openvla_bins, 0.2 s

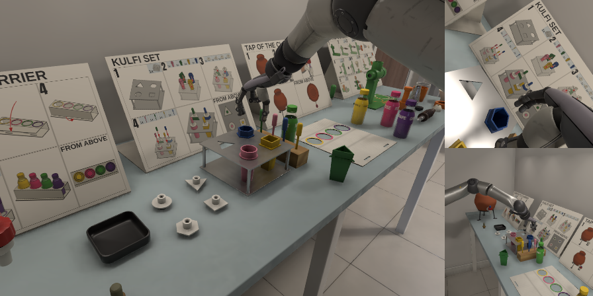R 77 -87 746, -2 88 47, -79 -30 53, 55, tips 12 6 104, 20 73 105, 6 73 106, -8 34 53. Base. Camera 399, 2 -89 -46

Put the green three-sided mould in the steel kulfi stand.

158 138 119 129 101 114 175 128 128 128 128 128 128 128 128 128 128 128 128 128 128 128
